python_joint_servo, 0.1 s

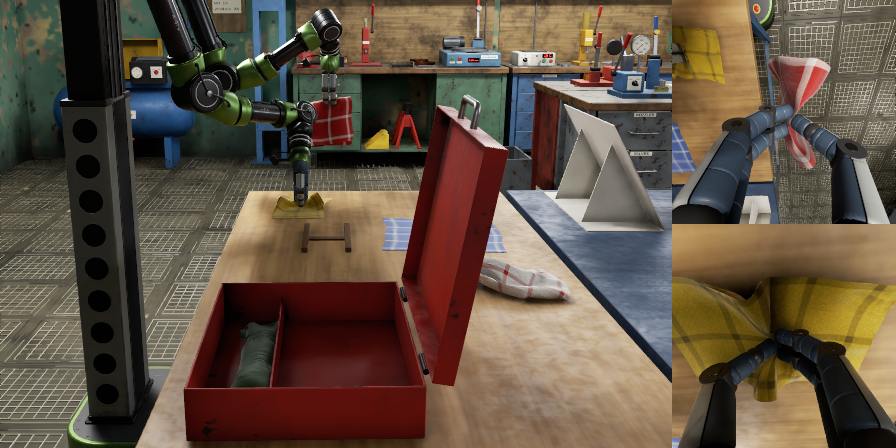R joints -42 13 67 -31 -106 -52, 424 11 19, 0 0 -100, -3 100 0, 0, tips 0 -16 143, 12 -1 144, -12 -2 145. L joints 0 11 113 -43 -110 -118, 506 294 263, 0 0 -100, 14 99 0, 0, tips 0 16 144, 12 1 145, -12 1 145. Torso joints 800. Base. Camera 517 -2132 545, 0 96 -27, 100 0 0
right.servo_j([-0.726, 0.232, 1.174, -0.539, -1.857, -0.905])
right.gripper.move(0.000)
right.move_thumb(0.000, -0.016, 0.143)
right.move_index(0.012, -0.001, 0.144)
right.move_middle(-0.012, -0.002, 0.145)
left.servo_j([0.004, 0.189, 1.964, -0.748, -1.921, -2.068])
left.gripper.move(0.000)
left.move_thumb(0.000, 0.016, 0.144)
left.move_index(0.012, 0.001, 0.145)
left.move_middle(-0.012, 0.001, 0.145)
torso.move(0.800)
base.move(0.000, 0.000, 0.000)

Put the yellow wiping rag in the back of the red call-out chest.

right.servo_j([-0.724, 0.215, 1.259, -0.550, -1.913, -0.944])
right.move_thumb(0.000, -0.005, 0.139)
right.move_index(0.012, -0.008, 0.141)
right.move_middle(-0.012, -0.011, 0.141)
left.servo_j([0.004, 0.188, 1.965, -0.748, -1.922, -2.068])
left.move_thumb(0.000, 0.003, 0.139)
left.move_index(0.012, 0.009, 0.140)
left.move_middle(-0.012, 0.011, 0.140)
